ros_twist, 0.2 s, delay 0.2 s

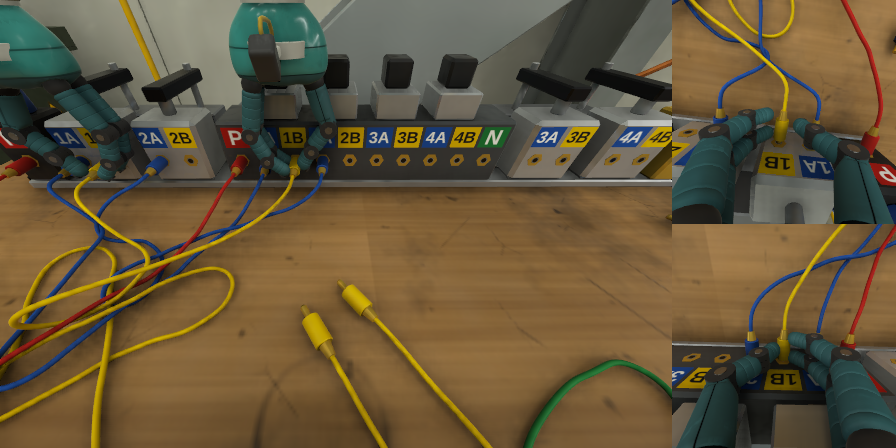R 469 54 55, -1 0 -100, -9 100 0, 7, tips 0 -12 144, 12 12 146, -12 11 146. L 459 302 53, -4 0 -100, -9 100 1, 21, tips 0 19 145, 12 -19 146, -12 -19 147. Base. Head 0 43. Camera 191 0 203, 73 0 -68, 0 -100 0

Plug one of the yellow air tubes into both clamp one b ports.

right_twist: {linear: {x: 0.000, y: 0.000, z: 0.000}, angular: {x: 0.00, y: 0.00, z: 0.00}}
right_gripper: {position: 0.000}
right_thumb: {thumb_x: 0.000, thumb_y: 0.000, thumb_z: 0.000}
right_index: {index_x: 0.000, index_y: 0.000, index_z: 0.000}
right_middle: {middle_x: 0.000, middle_y: 0.000, middle_z: 0.000}
left_twist: {linear: {x: -0.001, y: -0.003, z: -0.005}, angular: {x: 0.00, y: -0.02, z: -0.18}}
left_gripper: {position: 0.013}
left_thumb: {thumb_x: 0.000, thumb_y: -0.033, thumb_z: -0.003}
left_index: {index_x: 0.000, index_y: 0.024, index_z: 0.000}
left_middle: {middle_x: 0.000, middle_y: 0.023, middle_z: 0.001}
cmd_vel: {linear: {x: 0.000, y: 0.000}, angular: {z: 0.00}}
head: {pan: 0.00, tilt: 0.00}
